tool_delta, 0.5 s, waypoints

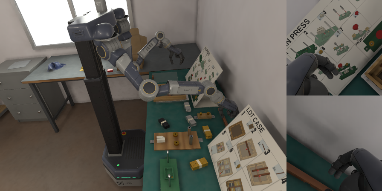R 390 717 770, 5 100 0, 100 -5 -7, 28, tips 15 25 125, 24 68 125, 6 68 126, -10 40 66, -22 39 59. L 186 601 1277, 4 100 -2, -95 4 31, 47, tips 15 -16 124, 24 -78 125, 7 -78 126, -10 -40 66, -22 -39 59. Base. Camera 782, -7 56 82, 99 12 0

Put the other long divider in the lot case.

R501498548500500500501t500500500i500500500r500500500l500500500 L500500500t500500500i500501500m500500500r500500500l500500500 B500500500
